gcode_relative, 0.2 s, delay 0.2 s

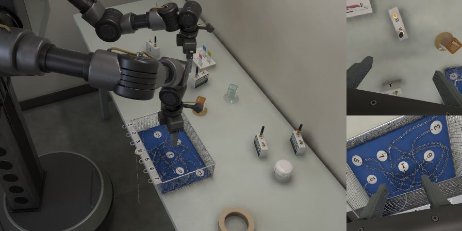R 537 -224 903, 0 0 -100, 20 -98 0, 61. L 628 124 946, 0 0 -100, 0 -100 0, 110. Base. Camera 435 -1095 1956, 8 67 -74, 100 -9 3

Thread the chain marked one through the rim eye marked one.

T1 G91 G1 X0.7 Y1.1 Z-19.9 A0.0 B0.1 C0.3 S21.0
